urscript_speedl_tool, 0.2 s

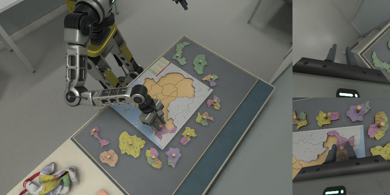R 61 867 356, 45 85 -29, -55 0 -84, 30. L 235 793 1107, 57 82 -3, -6 0 -100, 30. Base. Camera 917, -1 86 50, 100 1 0

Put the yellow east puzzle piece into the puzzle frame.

speedl(in_tool([0.057, 0.139, -0.056, 0.06, 0.06, -0.12]), a=5) # right
rq_move(186) # right
speedl(in_tool([0.000, 0.000, 0.000, 0.00, 0.00, 0.00]), a=5) # left
rq_move(186) # left
set_base([0.000, 0.000, 0.00])
